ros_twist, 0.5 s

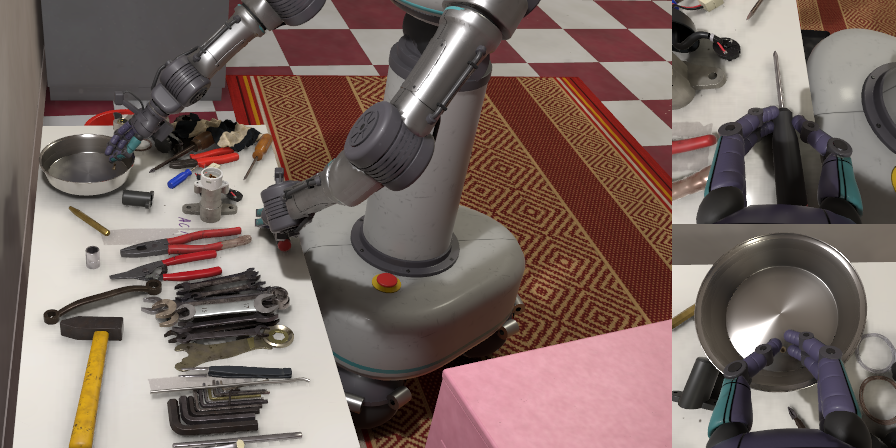R 478 -133 41, 67 7 -74, 11 -99 0, 3, tips 0 -7 96, 8 6 97, -8 8 97. L 232 30 17, -9 -74 -67, -99 12 0, 12, tips 0 12 96, 8 -9 96, -8 -12 96. Camera 475 1153 838, -24 -78 -58, -97 21 11

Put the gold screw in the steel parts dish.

right_twist: {linear: {x: 0.000, y: 0.000, z: 0.000}, angular: {x: 0.00, y: 0.00, z: 0.00}}
right_gripper: {position: 0.015}
right_thumb: {thumb_x: 0.000, thumb_y: -0.004, thumb_z: 0.000}
right_index: {index_x: 0.000, index_y: 0.007, index_z: 0.000}
right_middle: {middle_x: 0.000, middle_y: 0.003, middle_z: -0.002}
left_twist: {linear: {x: -0.001, y: 0.001, z: -0.007}, angular: {x: 0.00, y: 0.00, z: 0.00}}
left_gripper: {position: 0.013}
left_thumb: {thumb_x: 0.000, thumb_y: 0.008, thumb_z: 0.002}
left_index: {index_x: 0.000, index_y: -0.003, index_z: 0.000}
left_middle: {middle_x: 0.000, middle_y: -0.012, middle_z: 0.004}
